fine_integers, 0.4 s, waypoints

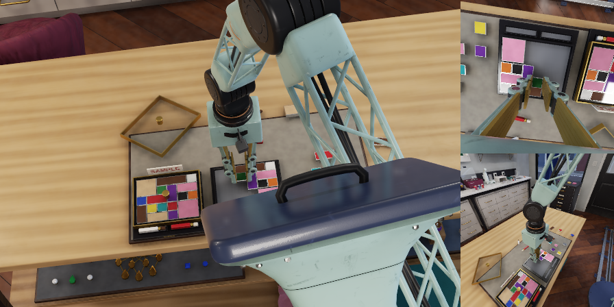R 719 305 854, 0 0 -100, 0 100 0, 25. Base. Camera -290 300 2301, 60 1 -80, -9 -99 -8
71940,30478,85403,-75,-31376,-12,2468,0,0,0

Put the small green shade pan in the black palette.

72018,30393,85400,-68,-31385,2,3968,1,-16,-1
